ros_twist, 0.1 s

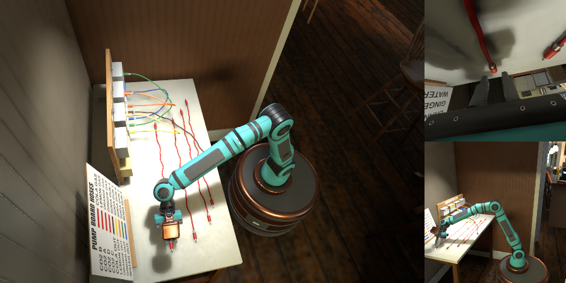R 830 326 37, 5 75 -66, -100 7 0, 27. Camera 908 649 1229, -28 -52 -81, -94 31 12

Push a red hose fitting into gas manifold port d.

twist: {linear: {x: 0.003, y: 0.006, z: -0.045}, angular: {x: 0.20, y: -0.02, z: -0.08}}
gripper: {position: 0.027}
